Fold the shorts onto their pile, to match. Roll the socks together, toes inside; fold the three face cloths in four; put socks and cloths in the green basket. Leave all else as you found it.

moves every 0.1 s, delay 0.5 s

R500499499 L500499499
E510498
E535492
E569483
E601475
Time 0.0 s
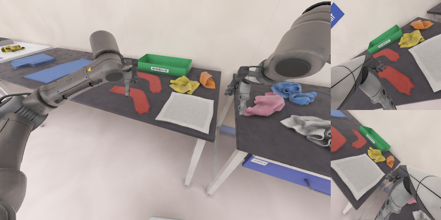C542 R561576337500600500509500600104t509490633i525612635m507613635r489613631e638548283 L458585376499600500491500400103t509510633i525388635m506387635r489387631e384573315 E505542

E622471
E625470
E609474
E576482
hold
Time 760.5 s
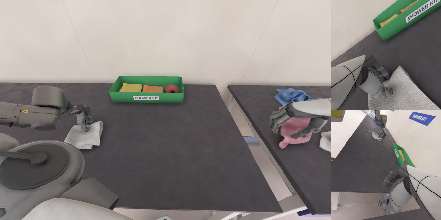C542 R604591316500600501414500550040t514523634i525579635m506579635r489580631e648537221 L401622350502599484512484402021t515472635i525435636m506434636r488435632e363519271 E529541

Li500506499m500506499r500506500
Li500507498m500506499
Lm500506499
Li499503499m500506499
Lt502485497i498503499m500502498
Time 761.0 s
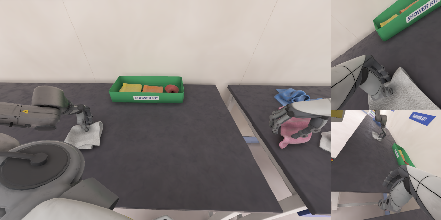C542 R604591316500600501414500550040t514523634i525579635m506579635r489580631e648537221 L401622350502599484512484402015t515472635i525442636m506440636r488443632e363519271 E529541

Lt504468491i496512495m500506496
Lt506455481i494520490m499511493
Lt506454478i494522488m499512493
L500501499t506455478m499513493
Lt506455478i493522488
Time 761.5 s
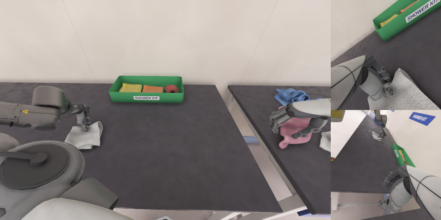C542 R604591316500600501414500550040t514523634i525579635m506579635r489580631e648537221 L401622351502599484512484402010t515474635i525448635m506446636r488448632e363519271 E529541

L500501498t506455478m499514493
Lt506456479
Lt506456479
Lt506456478i492524487m502514493
L500500498t506456478
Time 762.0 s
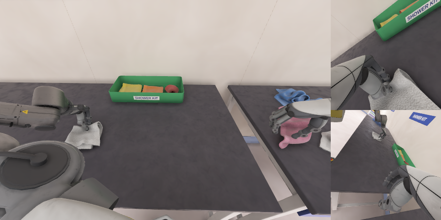C542 R604591316500600501414500550040t514523634i525579635m506579635r489580631e648537221 L401623350502599484512484402004t516467634i525449635m507445635r488447632e363519271 E529541

Lt506456478
L500501498t506455478m501515493
L500501498t506455478
Lt506454477
L500500497t506454477
Lt506454478m500515492
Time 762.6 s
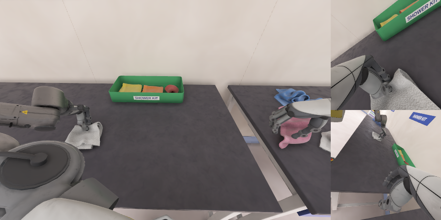C542 R604591316500600501414500550040t514523634i525579635m506579635r489580631e648537221 L401622350502599484512484402002t516466634i525449635m504447635r488448632e363519270 E529541

L500501498t506454478
Lt506454477
Lt506454477i492523487
Lt506454477
L499500499t506454477
Lt506454477
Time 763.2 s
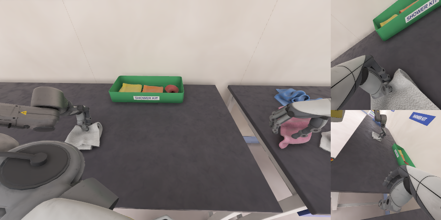C542 R604591316500600501414500550040t514523634i525579635m506579635r489580631e648537221 L401622349502599484512484402002t516466634i525449635m506447636r488448632e363518270 E529541

Lt506454477
Lt506454477
Lt506454477
Lt506454477
L500496499t506454477
L499491499500501500500t506454477
L498486499499502500500t506454477
L498480500498503500500t506454477
L500476500498504500500t506454477
L501474498497506500500t506454477
L502474497497507500500t506454477
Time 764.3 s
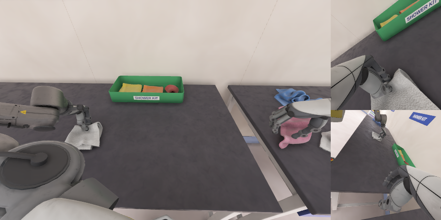C542 R604591316500600501414500550040t514523634i525579635m506579635r489580631e648537221 L401622349502599484512484402002t516466634i526448635m507447636r488448632e364518270 E529541

L502475497497507500500t506454477e503493492
L503475498497509500500t506454477
L504475499497511500500t506454477
L505476501497512500500t506454477
L506476503497513500500t506454477
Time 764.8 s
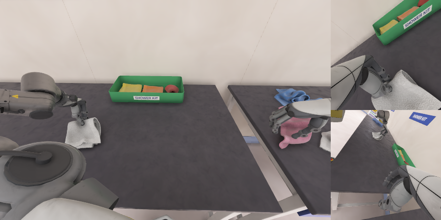C542 R604591316500600501414500550040t514523634i525579635m506579635r489580631e648537221 L401611349501598480505480402002t516466634i525448635m507447636r488448632e366513265 E529541

L508476504497515501500t506454477
L508476505497516501500t506454477
L509478506498516500500t506454477
L509480507498515500500t506454477
L510482508498515501500t506454477
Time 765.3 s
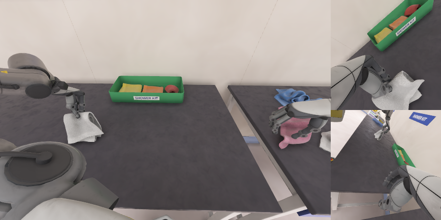C542 R604592316500600501414500550040t514523634i525579635m506579635r489580631e648537221 L403600349497597475490475404002t516466634i525448635m507447636r488448632e367510261 E529541

L510483509498515501500t506454477
L511484511498515501500t506454477
L511485512499515501500t506454477
L512486512499516501500t506454477
L512486512498516501500t506454477
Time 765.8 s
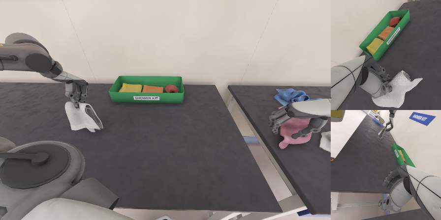C542 R604592316500600501414500550040t514523634i525579635m506579635r489580631e648537221 L407587352488596473462471412001t516465634i525448635m507447636r488448632e366512265 E529541

L512487512498515501500t506454477
L513488512499515501500t506454477
L513488511499515501500t506454477
L514488510499515501500t506455477
L514489510499516502500t506455477
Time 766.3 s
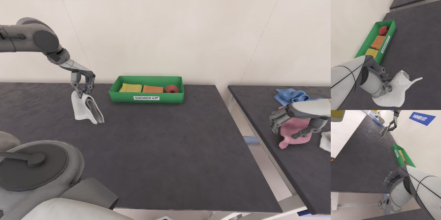C542 R604592316500600501414500550040t514523634i525579635m506579635r489580631e648537221 L413580359479595476440468427001t516465635i526448635m507447636r488448632e366515275 E529541

L515490510499516502500t506455477
L515490510499515501500t506455477
L515490510500515501500t506455477
L515491510500515502500t506455477
L515492509499514502500t506455477
